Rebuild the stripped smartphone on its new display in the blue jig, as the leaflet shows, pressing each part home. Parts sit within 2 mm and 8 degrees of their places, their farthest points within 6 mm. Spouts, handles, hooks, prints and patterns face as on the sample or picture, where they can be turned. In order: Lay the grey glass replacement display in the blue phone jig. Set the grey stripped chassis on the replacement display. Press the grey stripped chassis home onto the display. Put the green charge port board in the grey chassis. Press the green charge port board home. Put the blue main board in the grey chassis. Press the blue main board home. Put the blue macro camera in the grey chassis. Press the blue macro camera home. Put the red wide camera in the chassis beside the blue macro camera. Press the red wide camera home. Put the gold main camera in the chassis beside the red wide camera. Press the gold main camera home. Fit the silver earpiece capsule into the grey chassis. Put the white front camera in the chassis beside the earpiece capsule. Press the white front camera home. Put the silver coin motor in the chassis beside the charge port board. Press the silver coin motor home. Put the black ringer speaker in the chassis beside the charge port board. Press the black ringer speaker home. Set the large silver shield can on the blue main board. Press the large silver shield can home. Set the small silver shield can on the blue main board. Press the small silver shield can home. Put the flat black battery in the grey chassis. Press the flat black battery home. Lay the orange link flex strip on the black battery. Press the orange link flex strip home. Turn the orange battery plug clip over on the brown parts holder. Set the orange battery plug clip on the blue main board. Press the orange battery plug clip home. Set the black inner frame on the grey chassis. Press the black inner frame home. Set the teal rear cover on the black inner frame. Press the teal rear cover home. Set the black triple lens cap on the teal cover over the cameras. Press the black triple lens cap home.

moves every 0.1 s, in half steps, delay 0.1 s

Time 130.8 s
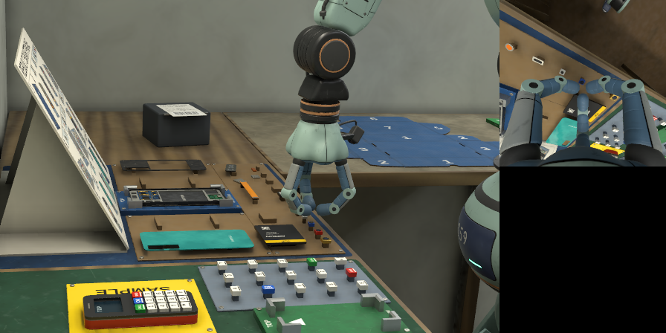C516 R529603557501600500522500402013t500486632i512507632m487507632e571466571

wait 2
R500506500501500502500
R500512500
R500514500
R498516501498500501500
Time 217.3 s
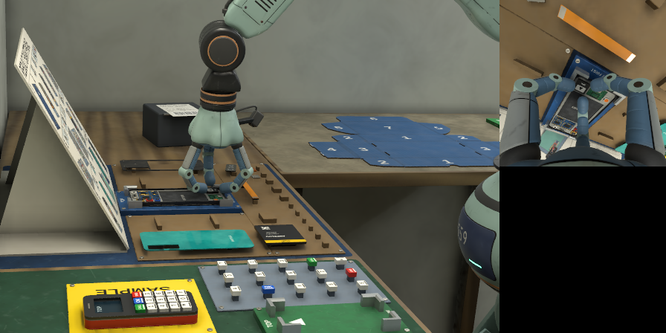C516 R489606591499600509520509403027t500479632i518511633m482511633e551482583

R505468504501500497500t500482511i520512514m480512514
R512480511503500493500t500481513
R520486523503498486500
R528488532503498482500t500494504m497501502
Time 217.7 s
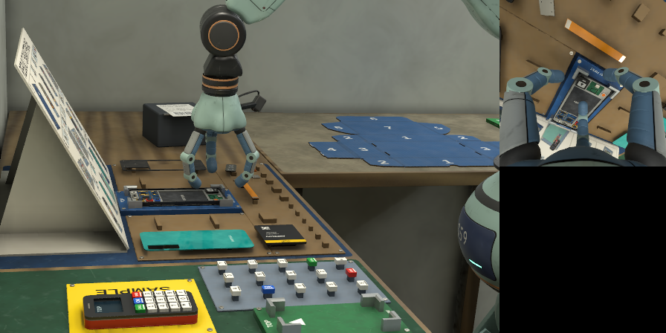C516 R492600594504599511521510403073t500456645i539523646m461523646e554479584

R528494532502498484500
R522498524501500487500
R512500511502500492500
hold
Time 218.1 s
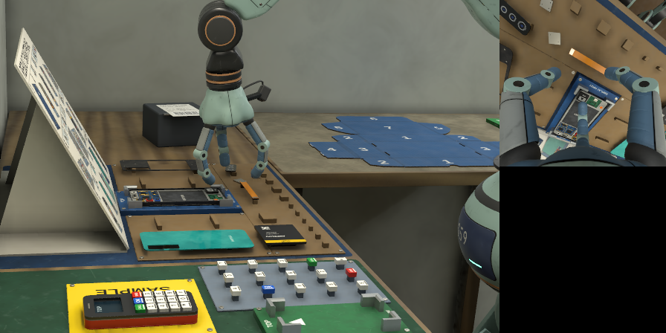C516 R497599599513598512523508403075t500455646i539523646m460523647e554479586

hold
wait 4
R501506502
R499510503
R499510503
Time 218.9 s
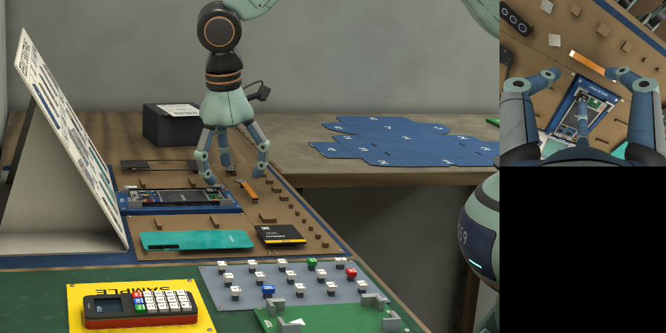C516 R497600599513598512523509403075t500455646i539523646m460523647e553480586

R500510500
R500510500
R500510500
R501516502
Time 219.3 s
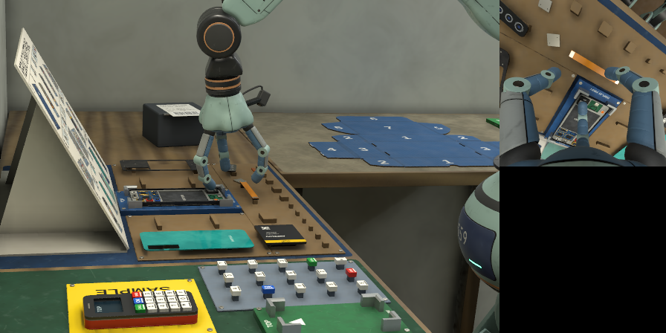C516 R497601599513598512523509403075t500455646i539523646m461522646e552480586

R503524501
R503530501m498501501
R504532502
R507532503m495502504
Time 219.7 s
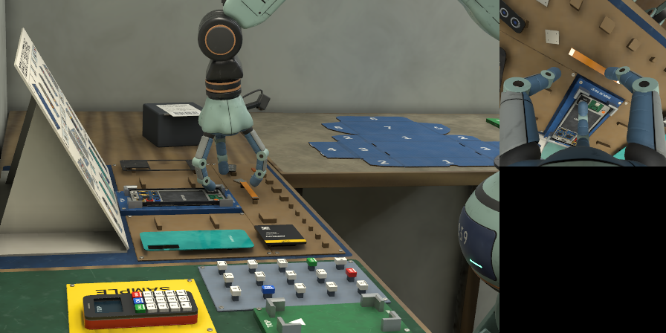C516 R496603599511599511523508403072t500455646i539523646m464521643e552481587

R508530505m493503505
Rm492503507
Rm490504507
R508518505m489504508
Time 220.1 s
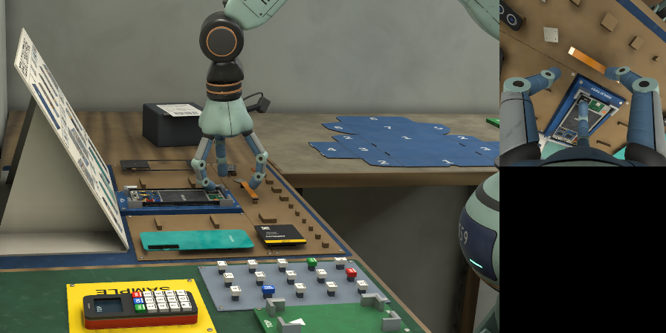C516 R496603598509599510523507403072t500455646i539523646m465521642e552481587

R508506505m488504508
R505496504m488505507
R504490502m488505504
R500488500
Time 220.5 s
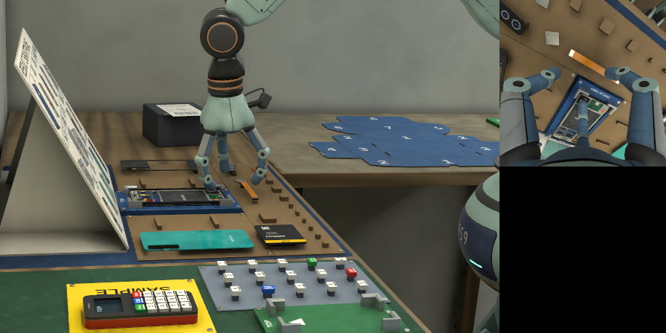C516 R497601599511599510523508403075t500455646i539523647m461523649e553480587

R499488498
Rm504498497
Rm507497497
Rm507497497
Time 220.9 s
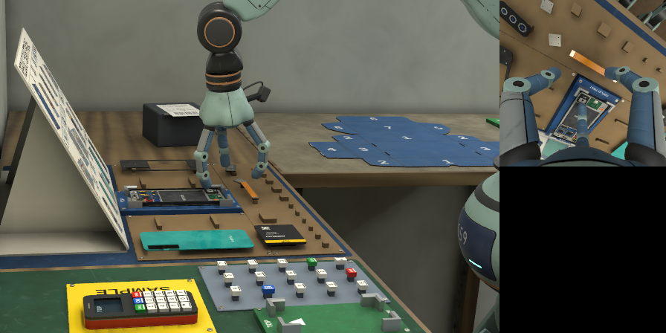C516 R497599599513598512523509403079t500455646i539523646m455525649e553479586

hold
hold
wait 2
R499500503500508500500t500507494i490494488m511494488
R502500506500518500500t500511489
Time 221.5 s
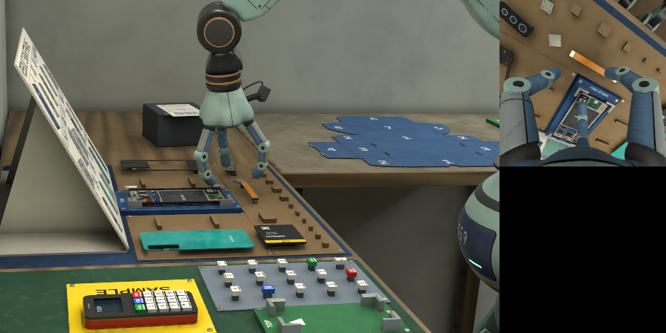C516 R497599599513598512522509403074t500455646i539523646m461522647e553479586

R502500511499536503500t500513487i490494488m511494488
R503500515498552504500t500511491i491495494m509495494
R504500521498570504500t500507496i490494497m509495497
R506502525499586506500i494496499m506497499
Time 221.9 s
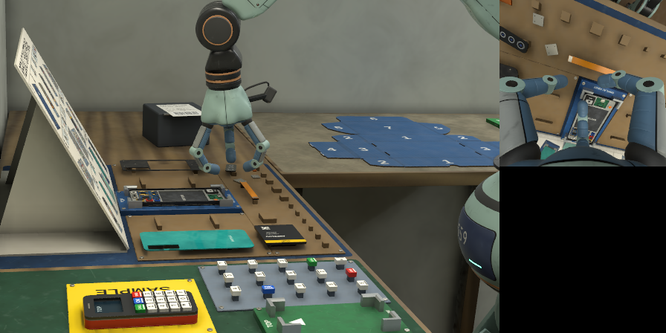C516 R497599601514599507491508401042t500471633i525515633m475514633e553480590

R506502525499592506500t500503500i496497500m505497500
R505500526500594507500t500505500i496498500m504498500
R506500527502594506500t500507500
R507502526502596506500t500508497i492496495m508496495
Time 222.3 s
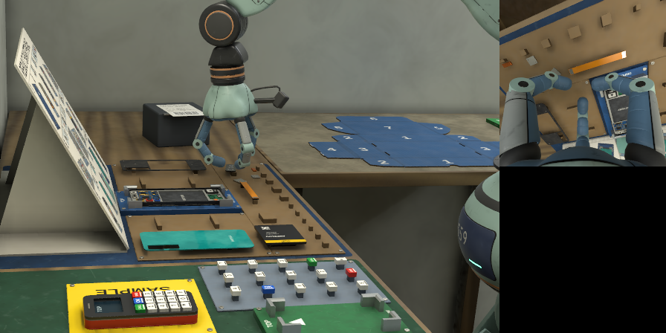C516 R498599607511599498428506430029t500476633i519511633m482511633e555478594

R506502527504596507500t500503500i499499500m501499500
R505500526506594506500t500504497i492495495m509495495
R506500525505594504500t500498501i502501502m498501502
R506502525505594504500t500499501i503502502m497502502
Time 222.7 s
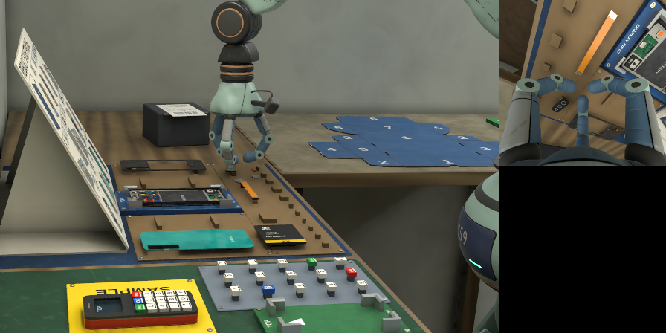C516 R500600612505600496401504487019t500481631i514508630m486508631e557477597

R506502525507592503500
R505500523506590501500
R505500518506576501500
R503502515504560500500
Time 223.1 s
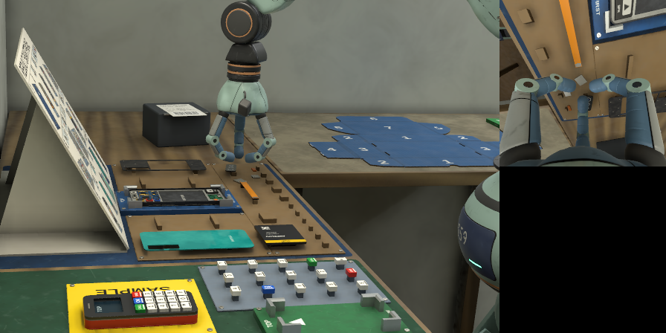C516 R501600618501600499420501560024t500480632i517510632m483510633e559475598

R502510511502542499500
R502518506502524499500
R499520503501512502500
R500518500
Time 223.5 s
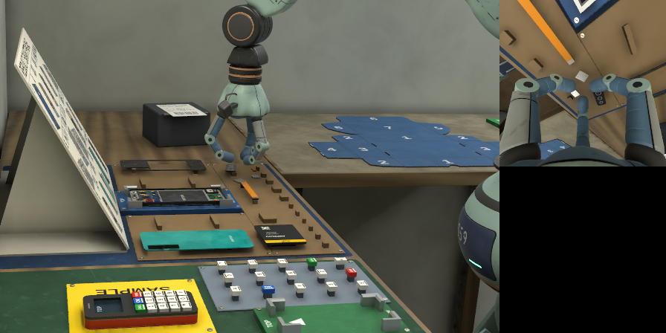C516 R501602620501600500438500579024t500480632i517510632m483510633e558477599

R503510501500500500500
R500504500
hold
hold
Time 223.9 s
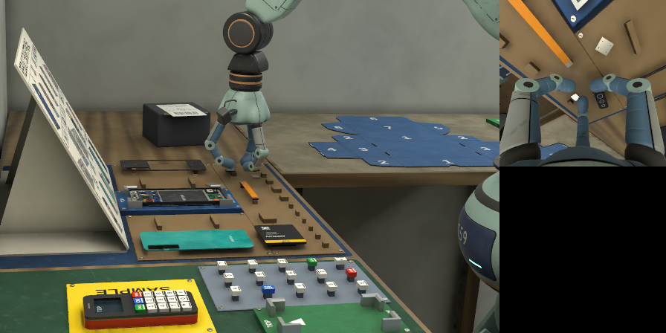C516 R501604620501600501440500580024t500480632i517510632m483510633e557478599

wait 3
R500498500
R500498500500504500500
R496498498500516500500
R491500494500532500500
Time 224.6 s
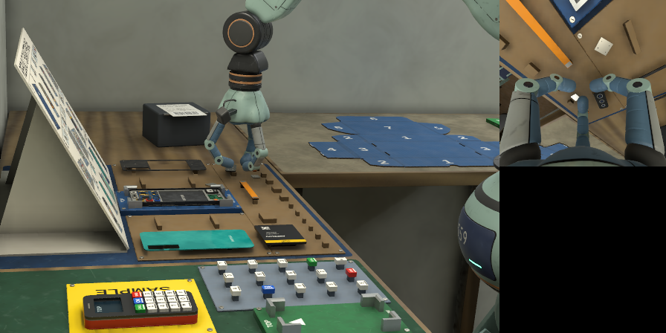C516 R501604620501600501442500581024t500480632i517510632m483510633e557478599

R485500488500554500500
R480500484500570500500
R479500482499578498500
R479500482498580501500
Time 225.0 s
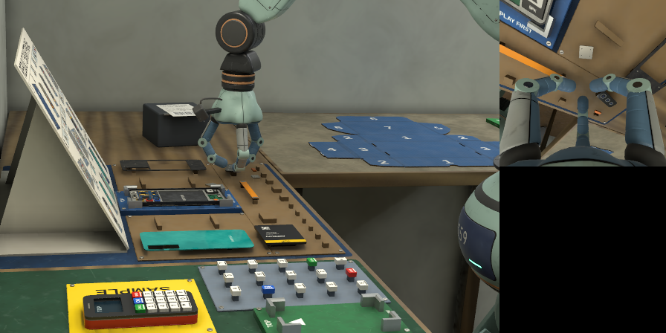C516 R498604617501600501481500598024t500480632i517510632m483510633e555479598

R479500482498582501500
R479500482500582500500
R479500482500582500500
R479500482500576500500
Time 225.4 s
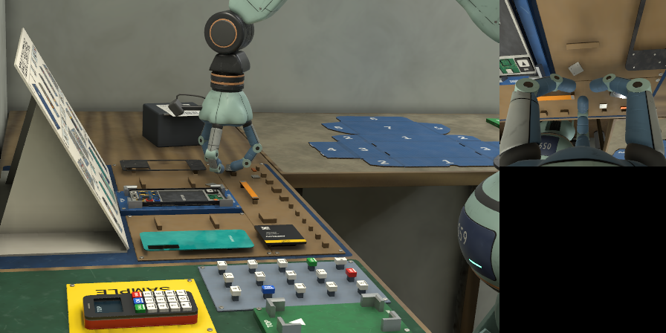C516 R492604613501600500549500587024t500480632i517510632m483510633e553481596

R484502486500562500500
R487502491500546500500
R494502494500524500500
R498502497501510502500
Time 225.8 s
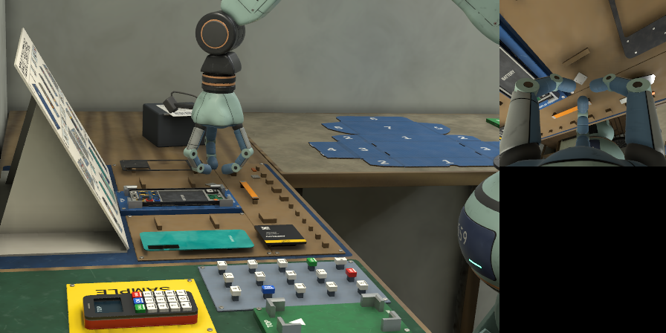C516 R490604611501600500576499565024t500480632i517510632m483510633e551483595

hold
hold
hold
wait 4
R500508500497500499500
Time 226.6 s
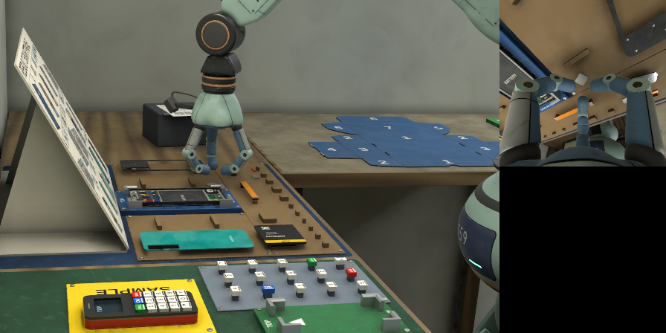C516 R490604610501600500577499564024t500480632i517510632m483510633e551483595

R500516500
R498520501
R498520501
R500518500
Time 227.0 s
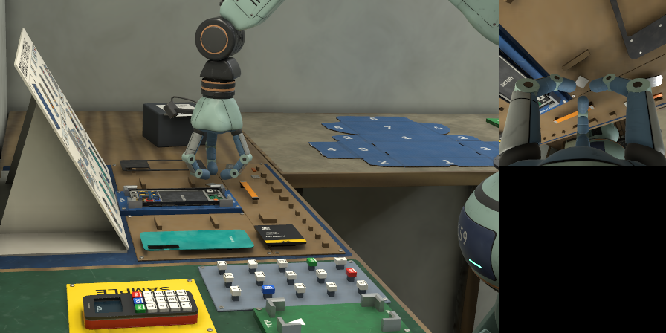C516 R490608610501600499577500564024t500480632i517510632m483510633e549485596

R500514500
R500510500
R500508500
hold
